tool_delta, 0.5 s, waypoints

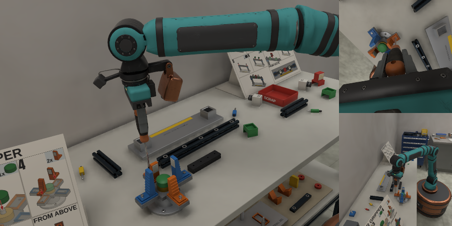R -109 399 701, 0 100 0, -30 0 96, 31. Camera 620, -4 47 88, 100 9 0

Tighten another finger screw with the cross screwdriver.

R498500497500500369490
